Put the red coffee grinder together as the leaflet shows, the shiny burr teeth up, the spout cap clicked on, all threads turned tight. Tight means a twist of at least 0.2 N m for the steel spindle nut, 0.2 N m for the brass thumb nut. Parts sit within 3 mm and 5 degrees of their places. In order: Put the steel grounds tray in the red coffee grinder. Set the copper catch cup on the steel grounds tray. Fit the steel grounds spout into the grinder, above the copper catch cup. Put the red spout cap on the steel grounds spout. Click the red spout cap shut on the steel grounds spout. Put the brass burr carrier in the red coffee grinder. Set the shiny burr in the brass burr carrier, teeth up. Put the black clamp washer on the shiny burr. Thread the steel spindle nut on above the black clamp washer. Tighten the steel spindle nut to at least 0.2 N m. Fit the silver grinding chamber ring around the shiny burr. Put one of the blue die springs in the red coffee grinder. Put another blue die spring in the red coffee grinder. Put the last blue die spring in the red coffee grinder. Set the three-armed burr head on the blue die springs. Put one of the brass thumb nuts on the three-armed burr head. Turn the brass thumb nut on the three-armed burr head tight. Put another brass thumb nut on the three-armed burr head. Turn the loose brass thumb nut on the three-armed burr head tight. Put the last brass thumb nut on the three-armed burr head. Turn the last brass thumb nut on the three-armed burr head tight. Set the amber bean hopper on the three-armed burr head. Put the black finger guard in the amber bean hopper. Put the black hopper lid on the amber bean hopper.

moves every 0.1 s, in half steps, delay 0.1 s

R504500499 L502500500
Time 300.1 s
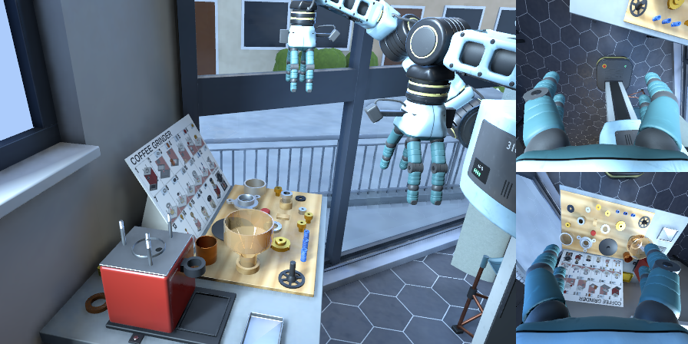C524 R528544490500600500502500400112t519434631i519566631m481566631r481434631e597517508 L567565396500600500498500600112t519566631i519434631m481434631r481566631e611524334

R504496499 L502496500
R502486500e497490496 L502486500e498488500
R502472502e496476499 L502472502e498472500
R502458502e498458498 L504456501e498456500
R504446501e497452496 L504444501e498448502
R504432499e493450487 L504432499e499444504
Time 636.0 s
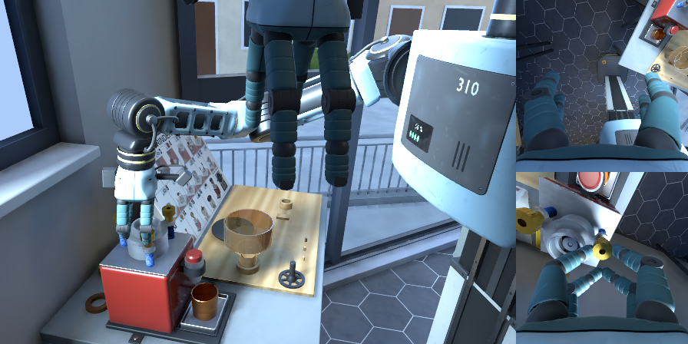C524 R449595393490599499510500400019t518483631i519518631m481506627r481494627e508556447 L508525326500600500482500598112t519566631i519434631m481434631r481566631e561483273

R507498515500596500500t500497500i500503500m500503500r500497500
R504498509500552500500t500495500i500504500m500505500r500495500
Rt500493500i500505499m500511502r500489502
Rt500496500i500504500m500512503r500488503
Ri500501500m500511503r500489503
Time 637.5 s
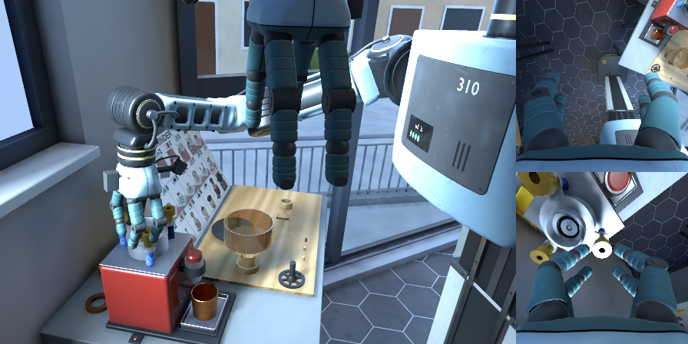C524 R451594390493600493573500431032t519476631i519524631m481523631r481477631e507553449 L508525327500600500482500598112t519566631i519434631m481434631r481566631e561483273

R521498494500356500500
R524498497500356500500
R523498502500358500500
R524498506500358500500
R520498510500358500500
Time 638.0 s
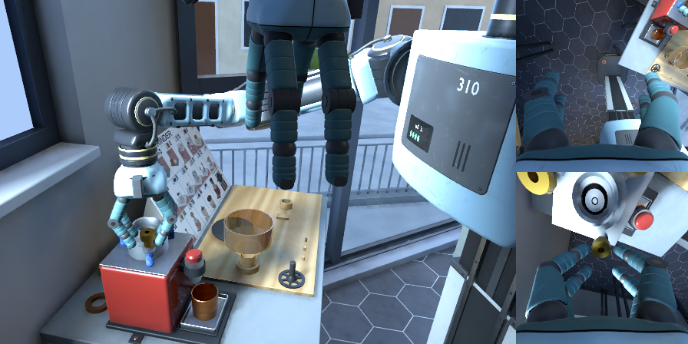C524 R455594389503600491596500529032t519476631i519524631m481524631r481477631e506550450 L508525327500600500482500598112t519566631i519434631m481434631r481566631e561483273

R517498515500356498500
R516500517500356498500
R512498520500356500500
R508498521498356500500
R502498522500356500500
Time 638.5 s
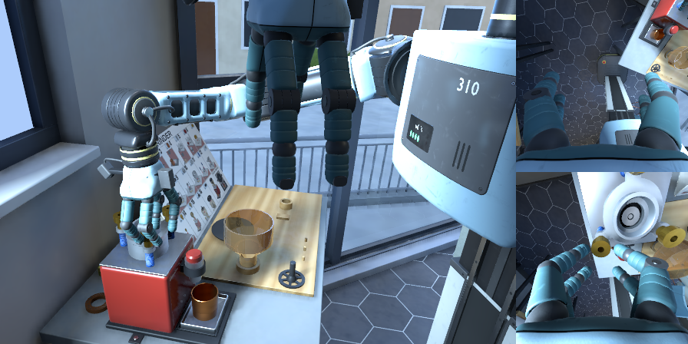C524 R458594393510600498523500597032t519476631i519524631m481524631r481477631e504546450 L508525327500600500482500598112t519566631i519434631m481434631r481566631e561483273

R498500523500358500500
R494498520500358500500e495488497
R491498518500358500500e495490497
R489498514500356500500
R486498513500356500500
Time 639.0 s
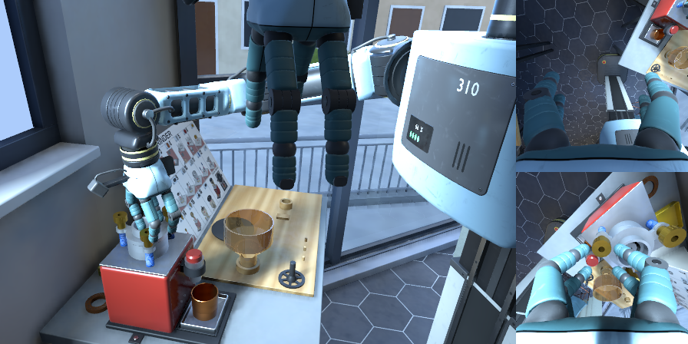C524 R457594397507600507427500568032t519476631i519524631m481524631r481477631e504543451 L508525327500600500482500598112t519566631i519434631m481434631r481566631e561484273

R483500509500356500500
R480502504500356500500
R482504500500356500500t500504500i500495500m500496500r500504500
R482504493500356500500
R486502493500382500500t500504500i500495500m500496500r500504500
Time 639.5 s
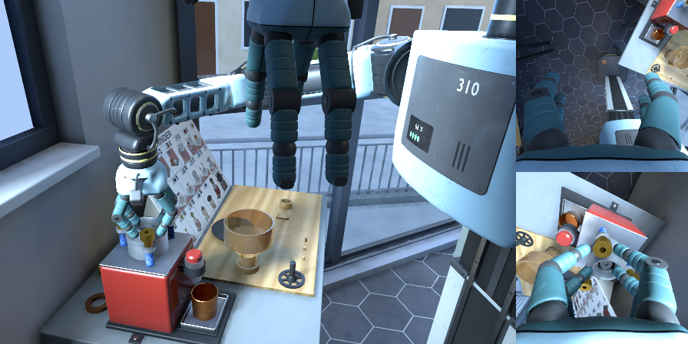C524 R452594398497600509405500470027t519478631i519522631m481522631r481478631e503540452 L508525327500600500482500598112t519566631i519434631m481434631r481566631e561484273

R493502495500428500500t500504500i500495500m500496500r500504500
R498500500500468500500t500504500i500501500m500496500r500504500
Rt500504500m500496500r500504500
Rt500510496i500481493m500484494r500516494
Rt500520490i500463481m500470483r500530483
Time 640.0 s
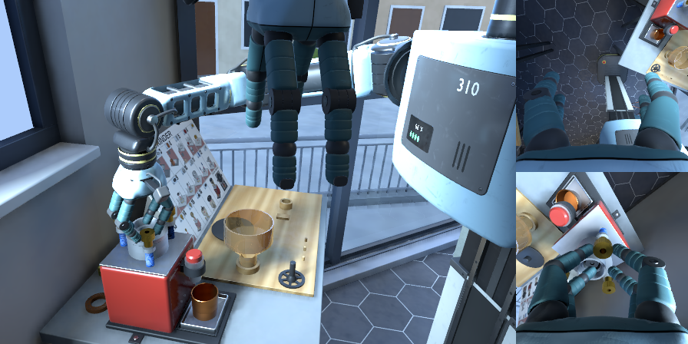C524 R451595397494600508426500433022t519482631i519521631m481517631r481484631e503539452 L508525327500600500482500598112t519566631i519434631m481434631r481566631e561484273

Rt500520490i500463480m500472483r500528483
Ri500466482m500482489r500518489
R507498503500526502500t499520491m500482490
R513498506500570500500i500468483m500483490r500517490
R518498507500612500500i500467483r500518490
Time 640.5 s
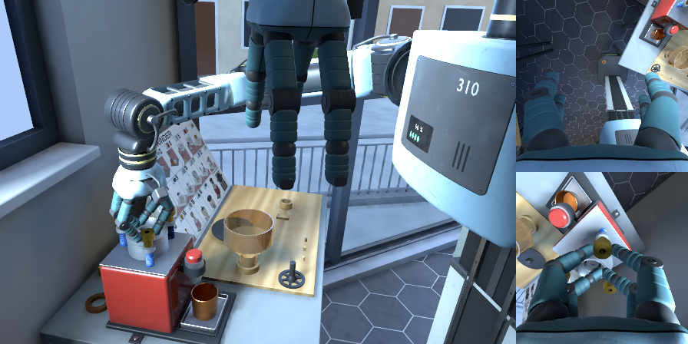C524 R451595397494599508424500435018t519484630i519518631m481505626r481495626e503539452 L508525327500600500482500598112t519566631i519434631m481434631r481566631e561484273

R522498506500634500500
R523498504500642500500
R524498499500644500500t501519492i500468484m500484491r500517491e502520489
R522498496500644500500
R521498492500644500500i500469485m500485492r500516491
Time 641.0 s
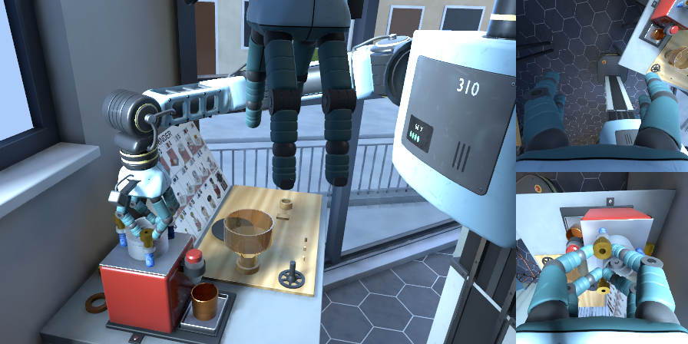C524 R455595398502600510402500521018t518484630i519518631m481505626r481495627e503541451 L508525326500600500482500598112t519566631i519434631m481434631r481566631e561484273

R518498488500644500500t500518492i500471485r500515491
R515498485500644500500t500517493i500472486m500486493r500513492
R511498484500644500500i500473487m500487493r500512493
R507498482500646500500t500516494i500474488m500488494
R502498481500646500500r500511494
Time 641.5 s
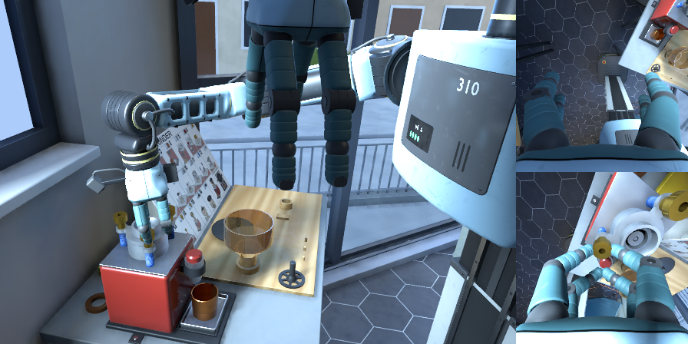C524 R458595394510599502480500598018t519483630i519517631m481506627r481495627e504545450 L508525326500600500482500598112t519566631i519434631m481434631r481566631e561483273

R498498482500646500500t500516494i500475488m500489494
R495500483500644500500t500515494i500476489m500490495r500510495
R489498486500644500500i500477490r500509495e507522495
R487498488500644500500m500491495
R484500493500644500500t500514495i499478491m500491496r500508496
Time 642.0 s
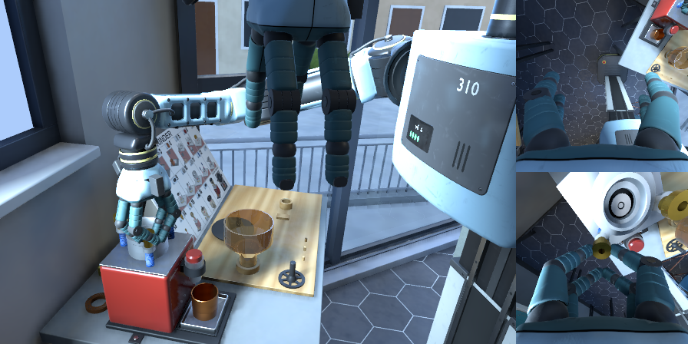C524 R457595390507599493576500566018t518483631i519517631m481506627r481495627e505548450 L508525326500600500482500598112t519566631i519434631m481434631r481566631e561483273

R483500497500644502500
R482498502500646502500
R483498505500646502500i499478491m500492496
R483498509500646500500i499479491r500508496
R486498513500644500500t501513495i499479491r500507496
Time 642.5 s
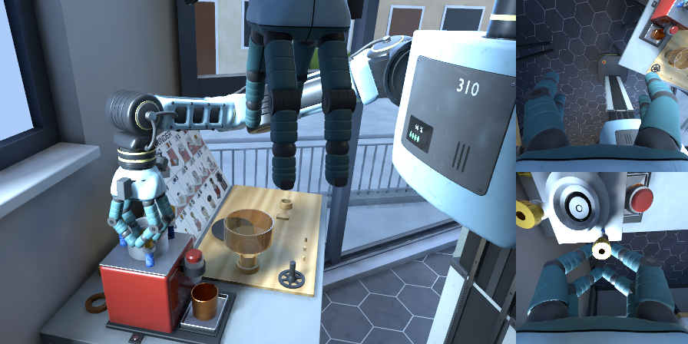C524 R452595389497600491594500466018t518483631i519517631m481506627r481495627e506552450 L508525326500600500482500598112t519566631i519434631m481434631r481566631e561484273

R489500516500644500500i499480491m500493496e507520486
R492500520500644502500
R496498521500644502500
R500498522500644502500t500507498i499489496m500496498r500504498
R505498524500644500500t500499500i500499500m500500501r500500501
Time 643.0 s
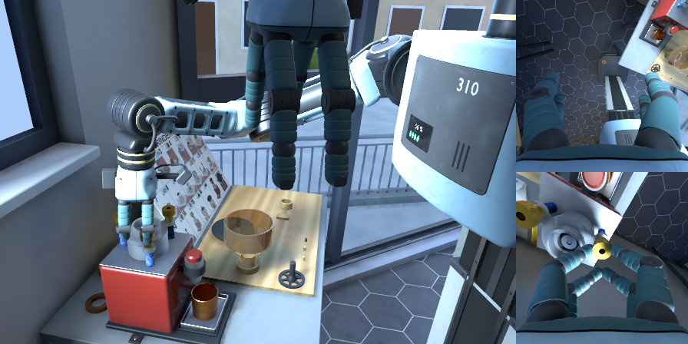C524 R449595393490599498517500401019t519483631i519518631m481506627r481494627e508555448 L508525326500600500482500598112t519566631i519434631m481434631r481566631e561483273

R508500519500620500500t500497500i500502500m500502500r500498500
R507500513500574500500t500496500i500503500m500504500r500496500
Rt500494500i500505499m500510501r500490501
R500500502500510500500t500496500m500512502r500488502
Rm500511503r500489503
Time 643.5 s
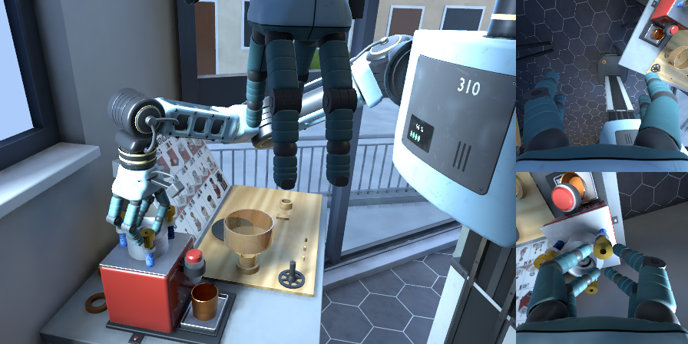C524 R450595396491600504455500411029t519477631i519523631m481513628r481488628e509558445 L508525327500600500482500598112t519566631i519434631m481434631r481566631e561483273

Ri500501500m500508502r500492502
R502498500500492500500i500499500
R501496494500452502500i500499500m500503501r500497501
R500494488500408502500
R501492484500374500500
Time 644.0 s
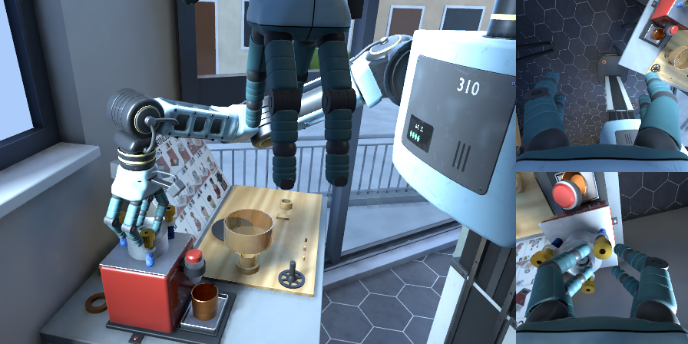C524 R449595395490599503467500406031t519476631i519524631m481523631r481478631e508558445 L508525327500600500482500598112t519566631i519434631m481434631r481566631e561483273

R504492481500360500500r500499500
R507494482500356500500
R511496482500356500500
R515498485500356500500
R518498488500356500500e496490503
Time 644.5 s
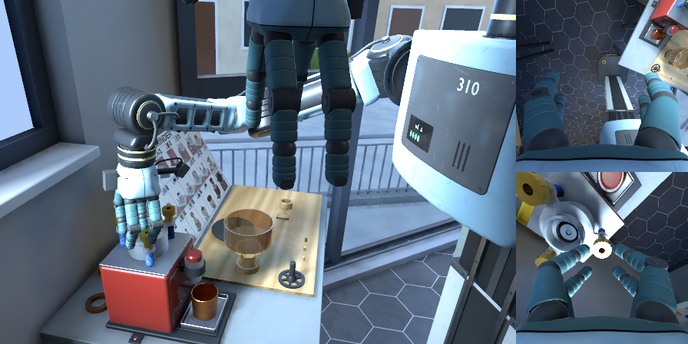C524 R450594391492600494563500422031t519476631i519524631m481523631r481477631e507554449 L508525327500600500482500598112t519566631i519434631m481434631r481566631e561483273

R521498492498356500500
R522500496500356500500
R522500500500356500500
R523498504500356500500
R522498508500356500500
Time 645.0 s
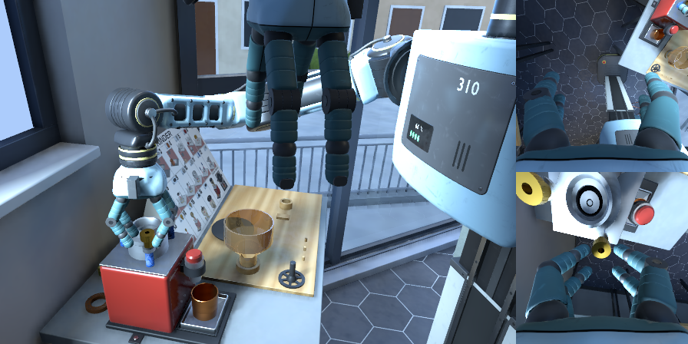C524 R454594389502600490599500516031t519476631i519524631m481523631r481477631e506551450 L508525327500600500482500598112t519566631i519434631m481434631r481566631e561483273

R519498513500356500500
R517498515500356500500
R514498518500356500500
R510498520500356500500
R506498521500356498500
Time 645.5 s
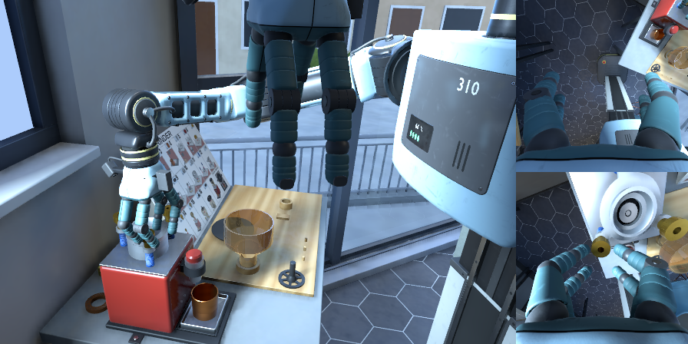C524 R458594392509600497534500594031t519476631i519524631m481523631r481477631e505547450 L508525327500600500482500598112t519566631i519434631m481434631r481566631e561483273

R500498522500356498500
R498498521500356500500
R494498520500356500500
R489498518500356500500e495490497
R487498515500356500500
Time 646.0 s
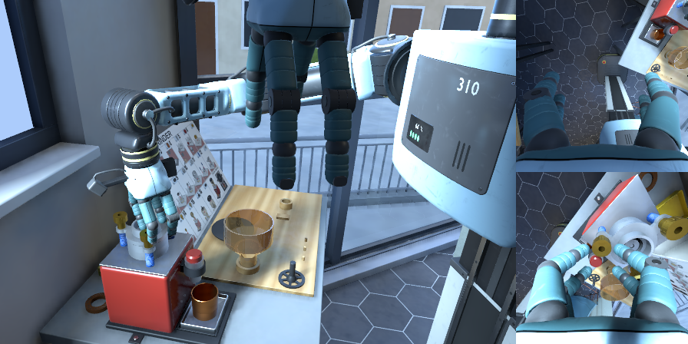C524 R457594397508599507435500576031t519476631i519524631m481523631r481477631e504543451 L508525327500600500482500598112t519566631i519434631m481434631r481566631e561483273

R483500509500356500500
R481500506500356500500
R482502502500354500500t500504500i500495500m500495500r500505500
R483504497500354500500
R484504493500364500500t500504500i500495500m500495500r500505500
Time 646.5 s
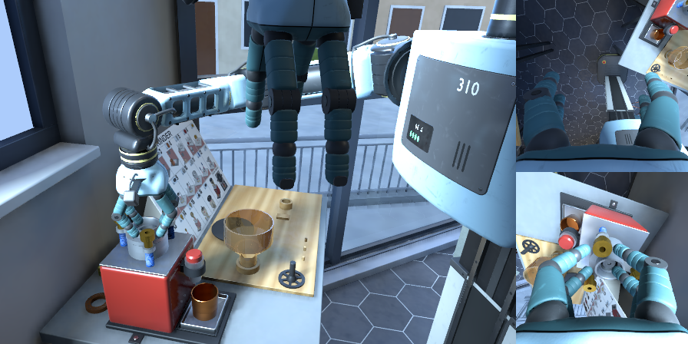C524 R453594398498599510402500481027t519478631i519522631m481521631r481479631e503540452 L508525327500600500482500598112t519566631i519434631m481434631r481566631e561484273

R489504494500404500500t500504500i500501500m500495500r500505500
R495500497500448500500t500504500i500501500m500496500r500504500
Rt500499500i500498499m500499499r500501499
Rt500511496i500479493m500483493r500517493
Rt500520490i500466483m500470483r500530483
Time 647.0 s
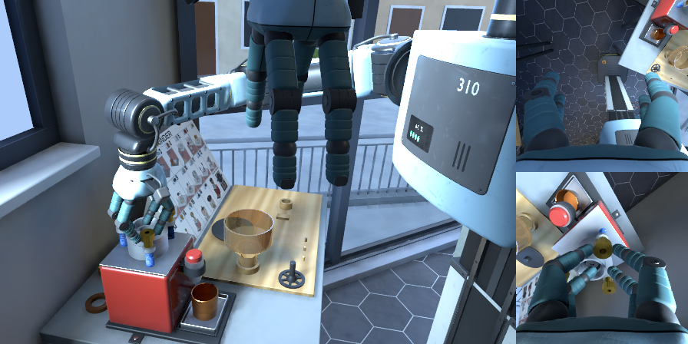C524 R451595397493599508426500433023t519482631i519521631m481516630r481484630e503539452 L508525327500600500482500598112t519566631i519434631m481434631r481566631e561484273

Rt500525487i500461477m500467479r500533479
R507498503500526500500i500462476
R511498506500570500500t500522489i500464478m500477485r500523485
R518498507500612500500t500521490i500465480m500479486r500521486
R522498506500634500500
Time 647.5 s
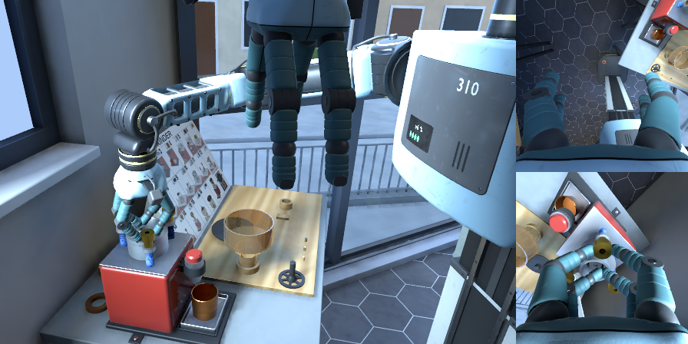C524 R451595398495599509413500451018t519484630i519518631m481505626r481495626e503539452 L508525327500600500482500598112t519566631i519434631m481434631r481566631e561484273

R523498504500642500500
R524498499500644500500t500521490i500466481m500479487r500521487
R522498496500644500500e502520489
R521498492500644500500
R518498488500644500500
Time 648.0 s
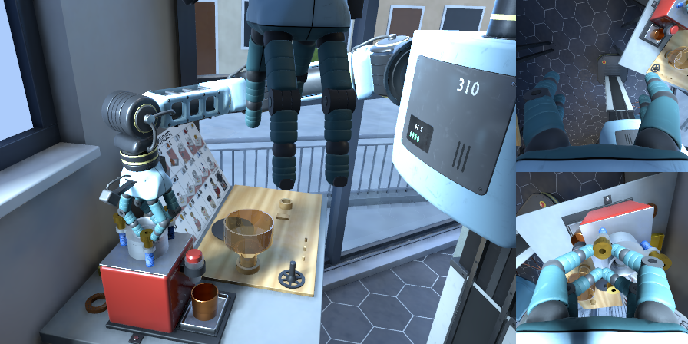C524 R456595397505599509413500550018t518484630i519518631m481505627r481495627e503542451 L508525326500600500482500598112t519566631i519434631m481434631r481566631e561484273

R513498485500646500500t500520491i500467482m500480488r500520488
R511498484500646500500
R507498482500646500500
R502498481500644500500t500519491i500468482m500481488r500519488
R498498482500644500500i500469483
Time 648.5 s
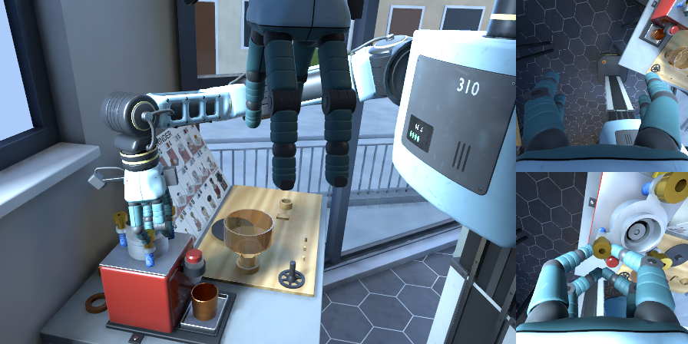C524 R458595393510599500501500600018t518483630i519517631m481505627r481495627e504546450 L508525326500600500482500598112t519566631i519434631m481434631r481566631e561483273

R495498485500644500500
R491498485500644500500t500520491e507522496
R487498488500644500500t500521490i500468482m500480487r500520487e507522495
R484498493500646502500e507522495
R483498497500646502500
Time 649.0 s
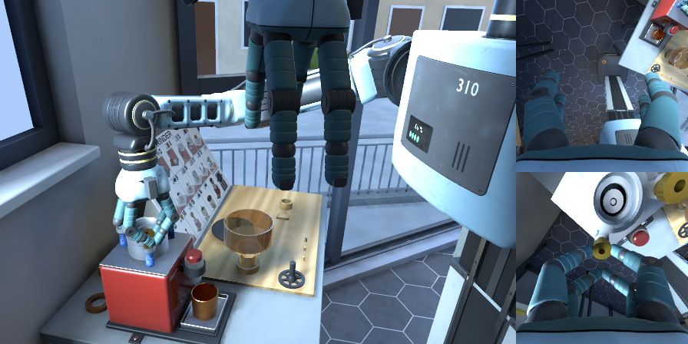C524 R456595390506599491587499548018t518483630i519517630m481505627r481495627e505549450 L508525326500600500482500598112t519566631i519434631m481434631r481566631e561484273

R482498502500646502500
R483498505500644500500
R483498509500644500500
R486498513500644500500
R489498516500644502500
